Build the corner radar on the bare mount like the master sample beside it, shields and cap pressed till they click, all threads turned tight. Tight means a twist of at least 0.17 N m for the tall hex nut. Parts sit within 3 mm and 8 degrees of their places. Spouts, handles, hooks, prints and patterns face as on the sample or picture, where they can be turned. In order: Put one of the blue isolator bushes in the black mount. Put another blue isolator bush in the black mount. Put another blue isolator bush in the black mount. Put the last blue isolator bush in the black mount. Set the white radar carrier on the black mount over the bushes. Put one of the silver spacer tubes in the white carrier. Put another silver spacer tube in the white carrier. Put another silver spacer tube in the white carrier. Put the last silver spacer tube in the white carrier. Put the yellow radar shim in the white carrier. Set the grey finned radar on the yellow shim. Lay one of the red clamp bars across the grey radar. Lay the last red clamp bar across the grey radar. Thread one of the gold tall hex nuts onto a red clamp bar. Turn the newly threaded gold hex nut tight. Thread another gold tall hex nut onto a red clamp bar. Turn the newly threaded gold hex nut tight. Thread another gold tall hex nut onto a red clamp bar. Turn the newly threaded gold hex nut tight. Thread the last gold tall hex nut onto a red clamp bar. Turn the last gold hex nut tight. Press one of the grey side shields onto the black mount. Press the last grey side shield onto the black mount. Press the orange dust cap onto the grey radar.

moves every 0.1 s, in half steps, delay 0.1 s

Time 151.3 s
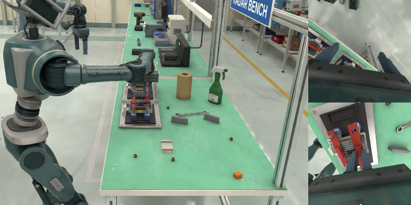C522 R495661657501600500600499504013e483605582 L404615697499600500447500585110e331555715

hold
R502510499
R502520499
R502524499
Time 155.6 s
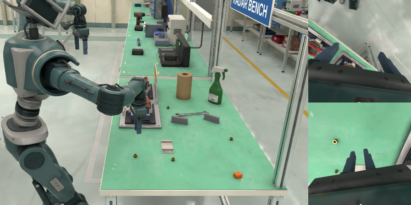C522 R487672572501600500461500592023e462604501 L403615697499600499447500585110e331555715

R491514427498452501500
R495510450500468500500
R497506473500482500500
hold
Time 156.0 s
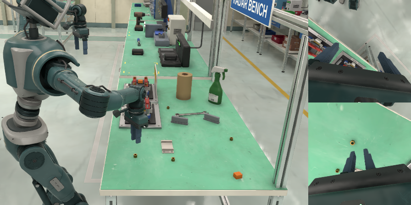C522 R485675560500600501439500579023e453602493 L403615697499600499447500585110e331555715

hold
hold
hold
R502508495500500500505
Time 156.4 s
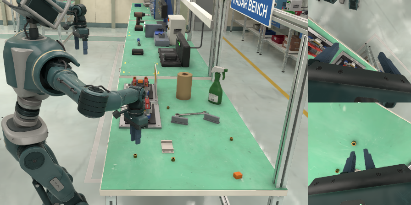C522 R485675560500600500438500579023e453602493 L404615697499600500447500585110e331555715

R501520488
R501536482
R500546476
R502546479
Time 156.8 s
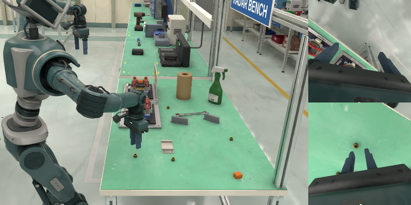C522 R485681556500600500438500579028e452602493 L404615697499600500447500585110e331555715

R501540487
R499532494
R499524498
R500512500
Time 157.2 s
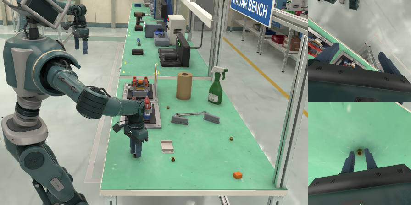C522 R486689555500600500438500579028e453602493 L404615697499600500447500585110e331555715

R500504500
hold
hold
R500500500500500500472
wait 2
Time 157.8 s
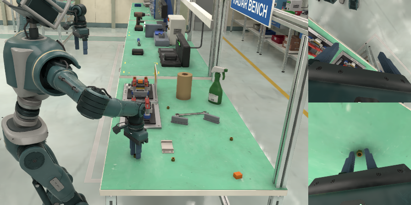C522 R486689555500600500438500579019e453602493 L404615697499600499447500585110e331555715

hold
hold
hold
R500494500
R500482500
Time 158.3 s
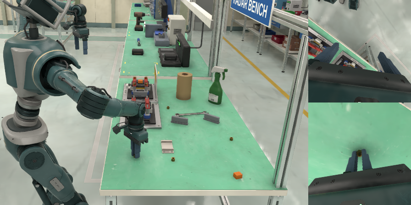C522 R486689555500600500438500579013e453602493 L404615697499600499447500585110e331555715

R500464504500498500500
R499446512500494500500
R497444528500490500500
R496452550500488500500
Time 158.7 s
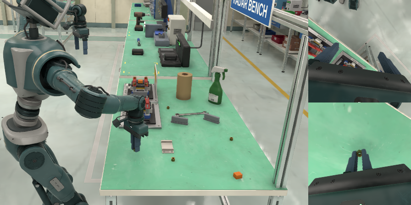C522 R485679557500600500435500576013e452601492 L403615697499600500447500585110e331555715

R495466571500486500500
R493478587500484500500
R492484598500484500500e574512565
R493484604500484500500e577504577
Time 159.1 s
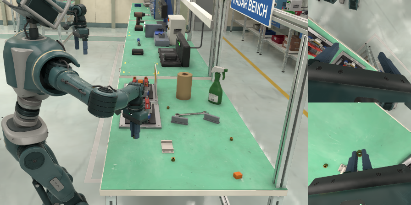C522 R484673575500600500427500568013e464604503 L404615697499600500447500585110e331554715

R494482604500484500500e570502582
R492484603500482500500e563508590
R493484604502482499500
R493484604502484499500
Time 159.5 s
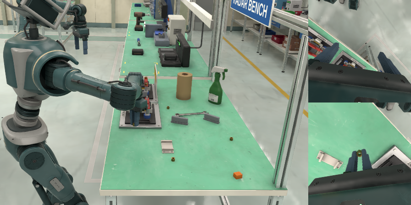C522 R482670597501600500419500558013e478605522 L404615697499600500447500585110e331554715

R492482603500484500500
R493482604500482500500
R492484603502484499500
R493482604502484499500
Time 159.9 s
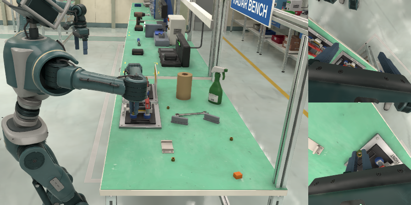C522 R480666619501600500413500548013e485606543 L404615697499600500447500585110e331555715

R493482600502484499500
R493484591500484500500
R494488573500488500500
R496492550502492499500
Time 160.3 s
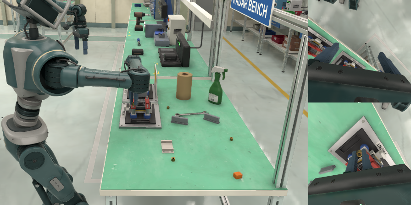C522 R478663638500600500408500539013e486605563 L404615697499600500447500585110e331554715

R499496527
hold
hold
R500500500
hold
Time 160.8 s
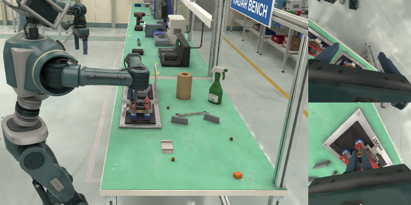C522 R478662642501600501407500537013e486605566 L404615697499600500447500585110e331555715

R500504500
R502514499498500501500
R503520501
R501522502
R500520500
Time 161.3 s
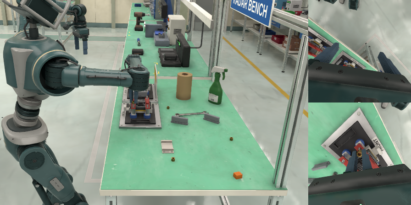C522 R478665642500600500407500537013e486607566 L404615697499600499447500585110e331555715

R500518500
R500514500
hold
hold
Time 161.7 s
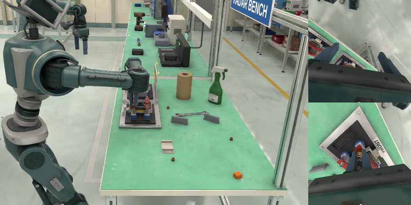C522 R478668642500600500407500537013e486608566 L404615697499600500447500585110e331555715

R500502500500546500500e501494497
R499502498500594500500
R499502498501616502500
R499502498503616501500
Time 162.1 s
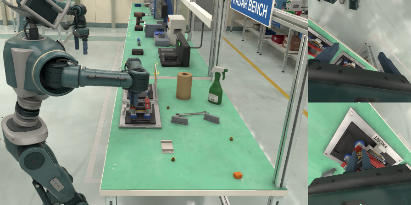C522 R478668642500600500431500573013e486608566 L404615697499600499447500585110e331555715

R500502500502616499500
R500502500500614500500
R500502500503614501500
R500502500503616501500
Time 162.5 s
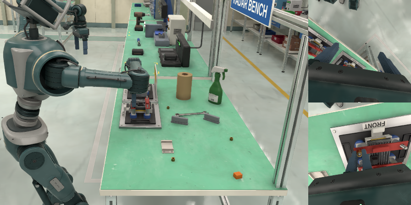C522 R478668642500600500509500600013e486610566 L403615697500600500447500585110e331555715

R500502500501616502500
R500502500502616499500
R500502500502616499500
R500502500503614501500
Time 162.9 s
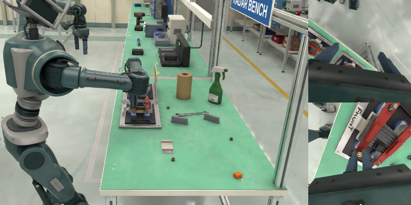C522 R478668642500600500581500559013e485611566 L403615697499600500447500585110e331555715

R500502500503614501500
R500502500502614499500
R500502500502616499500
R500502500502616499500e499504498
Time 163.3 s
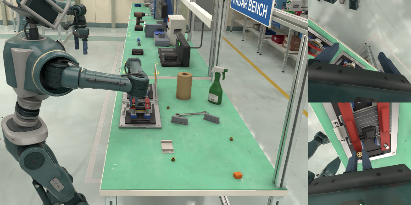C522 R478668642500600500598500479013e485613566 L403615697499600500447500585110e331555715

R500502500502616499500
R500502500502616499500
R500502500502616499500
R502502499502618499500
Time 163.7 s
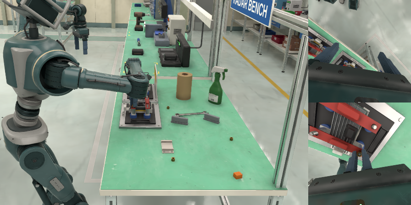C522 R478668642500600500549500413013e485615566 L403615697499600500447500585110e331554715

R502502499502616499500
R502502499502616499500
R502502499502614499500
R502502499502616499500
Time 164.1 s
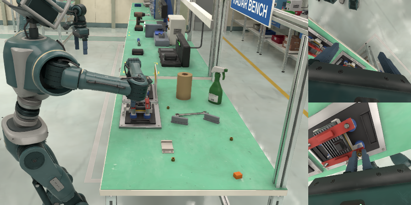C522 R478668642500600500467500406013e484618566 L403615697499600499447500585110e331554715

R502502499503616501500
R502502499502610499500e499506498
R502502499502568499500
R502502499502528499500
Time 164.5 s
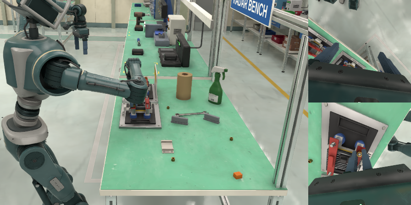C522 R478669642500600500410500457013e484619566 L403615697499600499447500585110e331555715

hold
hold
R502502499500498500510
hold
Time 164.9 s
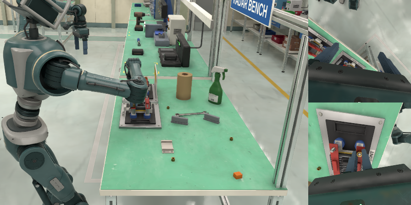C522 R478669642500600500408500462014e484619566 L403615697500600499447500585110e331555715

hold
R500498500502500499500
R500498500502492499500
R500500500500452500500
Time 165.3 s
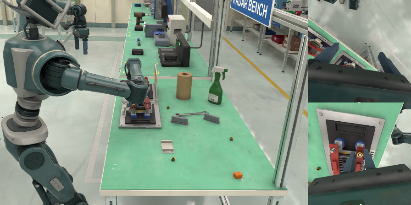C522 R478669642500600501408500461023e484619566 L404615697499600500447500585110e331555715

R500500500500408500500
R500498500499386498500
R500498500499380498500
R500500500498380501500
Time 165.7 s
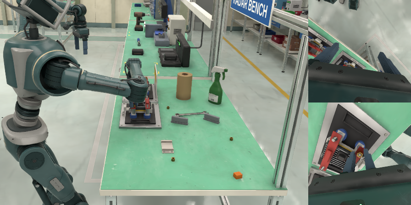C522 R478669642501600501451501413023e484617566 L404615697499600500447500585110e331555715

R500500500498380501500
R500500500499380498500
R500500500500380500500
R499500498500382500500
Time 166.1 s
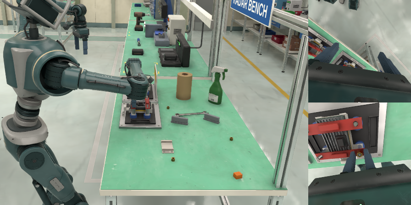C522 R478669642501600500536500407023e485615566 L404615697499600500447500585110e331555715

R499500498500382500500
R500500500499380498500
R501500502499380498500
R500500500500382500500
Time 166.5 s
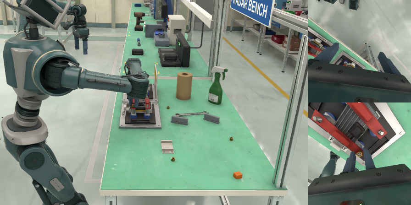C522 R478669642501600500595499468023e485613566 L404615697499600500447500585110e331555715

R500500500498382501500
R500500500498380501500
R500500500500380500500
R500500500500380500500
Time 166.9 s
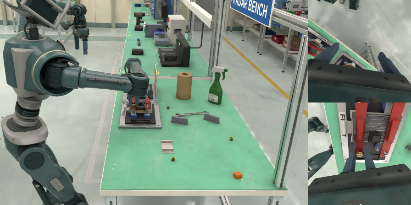C522 R478669642500600500586500551023e485611566 L404615697499600499447500585110e331555715

R500500500500380500500
R501500502500380500500
R501500502499382498500
R500500500499382498500
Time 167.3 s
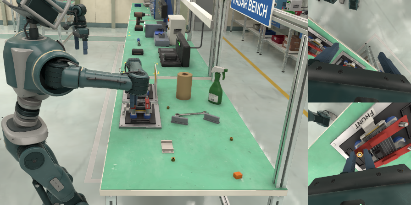C522 R478669642500600501516499599023e486610566 L404615697499600499447500585110e331555715

R500500500500380500500
R500500500498382501500
R500500500498390501500e501488502
R498500501500428500500
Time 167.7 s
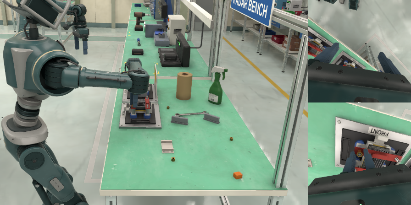C522 R478669642500600500435500576023e486608566 L404615697499600500447500585110e331555715

R500500500
hold
R500500500500500500500
R500500500
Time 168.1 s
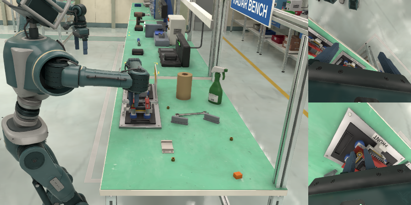C522 R478669642500600501420500560023e486608566 L404615697499600499447500585110e331554715

hold
R500500500500500500477
hold
hold
hold
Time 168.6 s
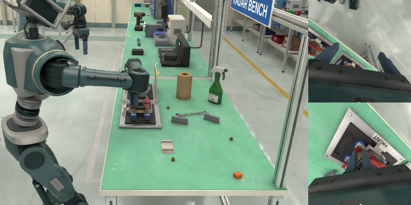C522 R478669642500600501420500560013e486608566 L404615697499600499447500585110e331554715

R500500500500508500500
R500500500500548500500
R500500500500592500500
R500500500500616500500
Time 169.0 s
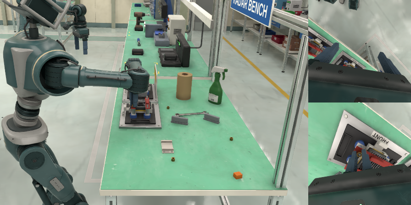C522 R478669642500600501445500583013e486608566 L404615697499600499447500585110e331554715

R500500500500620500500
R500500500500620500500
R500500500500620500500
R500500500502622499500
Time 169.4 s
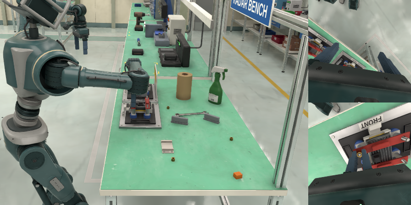C522 R478669642500600500529500596013e486610566 L404615697499600500447500585110e331554715

R500500500502620499500
R500500500503620501500e500502500
R500500500503618501500
R500500500502620499500
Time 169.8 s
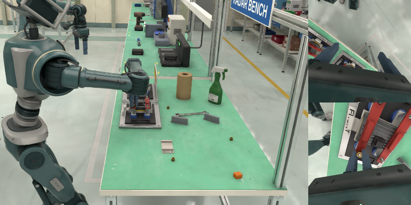C522 R478669642500600500592500539013e485611566 L403615697499600499447500585110e331555715

R500500500502620499500
R500500500502620499500
R500500500502620499500
R500500500502620499500
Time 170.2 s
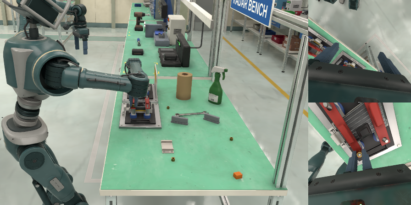C522 R478669642500600500589500454013e485613566 L404615697499600499447500585110e331555715

R500500500502620499500
R500500500502620499500
R500500500502622499500
R500500500502620499500
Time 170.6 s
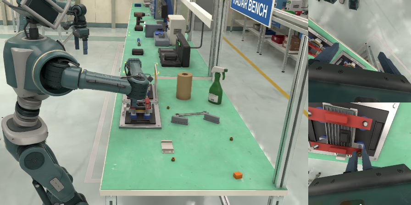C522 R478669642500600500522500402013e485616566 L404615697499600499447500585110e331555715

R500500500502620499500
R500500500502620499500
R500500500502620499500e499506498
R500500500502622499500
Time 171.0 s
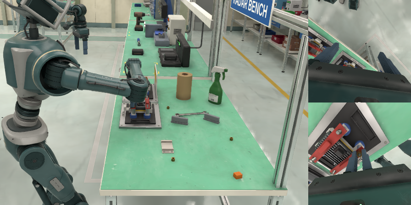C522 R478669642500600500439500421013e484618566 L404615697499600499447500585110e331555715

R502500499502612499500
R502500499502572499500
hold
hold
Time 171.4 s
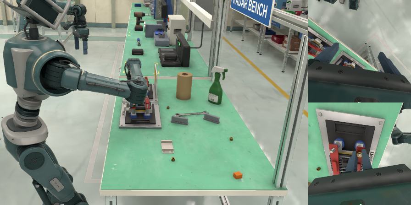C522 R478669642500600500407500463013e484620566 L403615697500600499447500585110e331555715

hold
R500500500502500499510
hold
hold
R500500500
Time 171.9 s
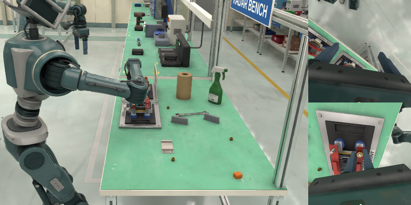C522 R478669642500600500407500463023e484620566 L404615697499600500447500585110e331555715

R500500500500474500500
R500500500500428500500
R500500500500394500500
R500500500499382498500
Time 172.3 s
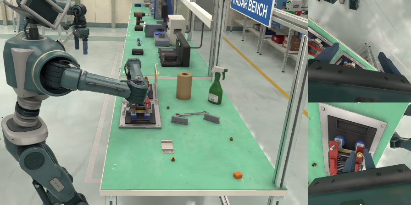C522 R478669642500600501424500435023e484619566 L404615697499600500447500585110e331555715

R500500500499378498500
R500500500497380499500
R500500500498382501500
R500500500500380500500
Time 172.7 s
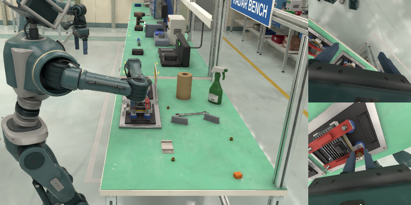C522 R478669642500600500501500400023e485616566 L404615697499600500447500585110e331555715

R500498500500380500500
R499500498500380500500
R500500500500382500500
R500500500499380498500
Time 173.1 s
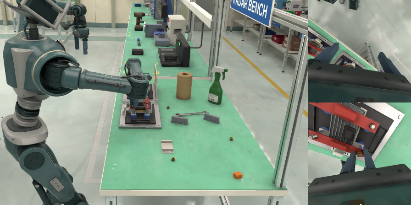C522 R478669642500600500577500436023e485614566 L403615697499600499447500585110e331555715

R500500500499378498500
R500500500500382500500
R500500500500380500500
R500500500500380500500
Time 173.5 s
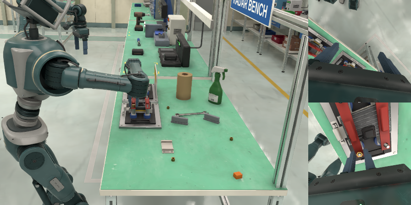C522 R478669642500600501598500518023e485612566 L404615697499600499447500585110e331555715

R500500500497380499500e502484504
R503500501497380499500
R501500502500380500500
R500500500500380500500
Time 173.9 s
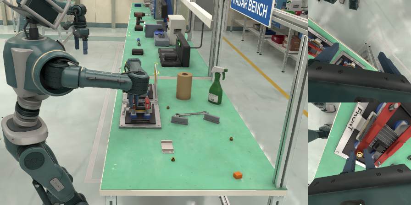C522 R478669642501600500549500587023e486610566 L403615697499600500447500585110e331555715

R500500500500380500500
R498500501500380500500
R498500501500382500500
R500500500499380498500
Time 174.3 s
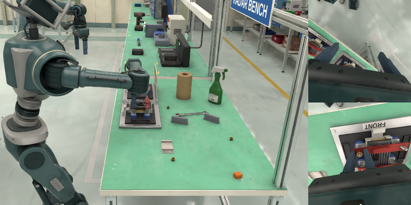C522 R478669642500600501465499594023e486609566 L404615697499600499447500585110e331555715

R500500500499406498500
R500500500498452501500
hold
hold
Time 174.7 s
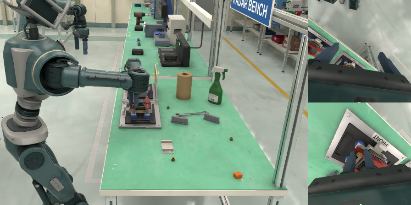C522 R478669642500600500421500562023e486608566 L403615697499600499447500585110e331555715

hold
R500500500502500499477
hold
hold
